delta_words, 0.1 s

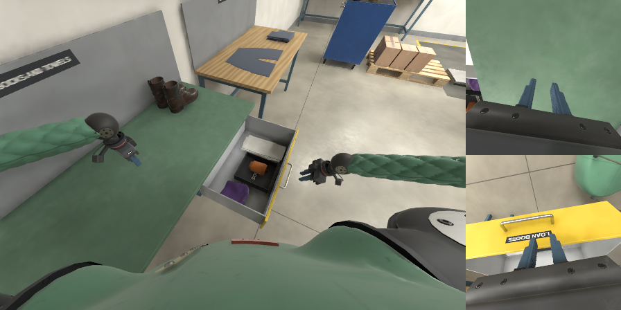R 357 712 378, -42 89 19, -39 2 -92, 26. L -426 566 375, 0 100 0, -83 0 56, 30. Base. Head -8 54. Camera 918, 0 81 58, 100 0 0

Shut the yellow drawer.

R right 17 down 44 away 19 tipnear 1 cw 3 tipleft 1 L away 1 tipaway 0
